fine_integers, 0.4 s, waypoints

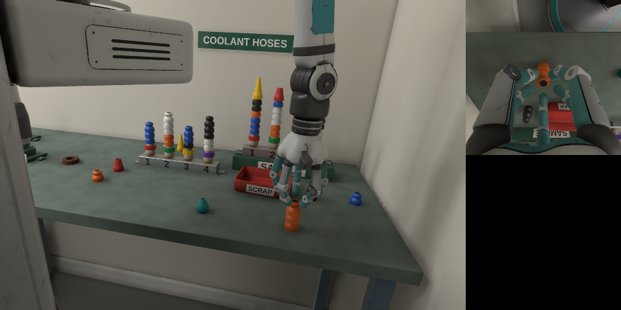R 424 -147 945, 0 0 -100, 35 94 0, 39, tips 0 -27 147, 26 -8 147, 16 22 147, -16 22 146, -26 -8 147. Base. Camera -85 -428 1231, 68 65 -33, 70 -71 6
42380,-14744,94476,-5593,-30902,-32,3855,0,-2704,14695,2564,-823,14664,1618,2212,14660,-1632,2198,14634,-2634,-830,14657,0,0,0

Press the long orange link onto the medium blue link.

42381,-14774,92756,-5729,-30897,-19,2227,0,-1666,14697,1734,-550,14670,1118,1539,14664,-1129,1594,14639,-1802,-557,14662,5,2,1
